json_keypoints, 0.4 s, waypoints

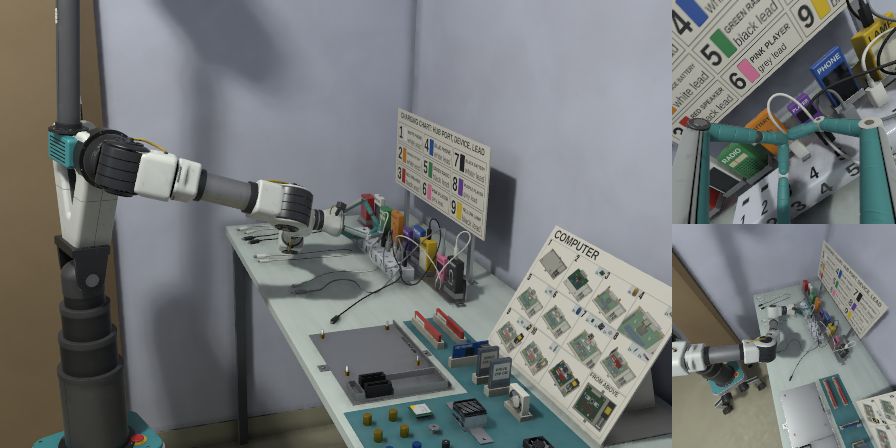R 850 -157 77, 92 -36 -18, -29 -26 -92, 1, tips 0 -1 167, 10 5 168, -8 4 166. Base. Camera -583 -1795 796, 58 76 -31, 80 -60 1
{"arm": {"points": [739.7, -113.6, 99.5, 852.6, -153.8, 87.3, 846.5, -159.4, 67.6], "thumb": [0.0, -1.1, 167.1], "index": [10.3, 5.1, 167.6], "middle": [-7.9, 3.6, 166.2]}, "base": [0.0, 0.0, 0.000]}

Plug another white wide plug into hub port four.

{"arm": {"points": [743.9, -111.6, 111.3, 850.8, -153.2, 74.8, 841.4, -157.2, 57.3], "thumb": [0.0, 3.8, 164.4], "index": [3.4, 2.3, 163.7], "middle": [-4.2, 1.9, 164.3]}, "base": [-0.1, -0.2, 0.000]}
